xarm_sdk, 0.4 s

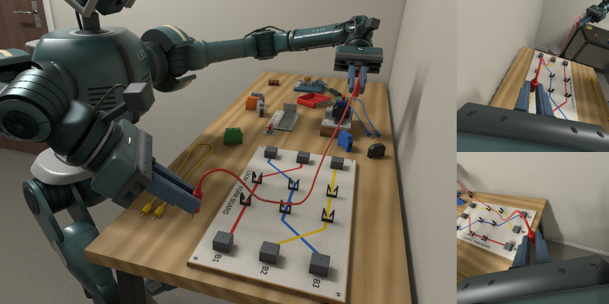R 552 -231 225, 50 57 -65, 74 -67 -2, 12. L 547 355 235, 36 -79 -50, -91 -42 0, 12. Base. Camera 843 -522 498, -55 70 -45, 79 62 1
right.set_servo_cartesian([551.8, -230.6, 224.6, -178.1, -49.6, 46.3])
right.set_gripper_position(94)
left.set_servo_cartesian([546.6, 354.5, 235.1, 179.4, -59.9, -64.6])
left.set_gripper_position(94)
base.move(0.0, 0.0, 0.0)

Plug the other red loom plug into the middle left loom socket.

right.set_servo_cartesian([550.2, -229.8, 226.0, -178.4, -49.7, 46.4])
right.set_gripper_position(0)
left.set_servo_cartesian([544.7, 356.2, 236.2, 179.7, -60.4, -64.8])
left.set_gripper_position(4)
base.move(-59.1, -3.5, 9.4)
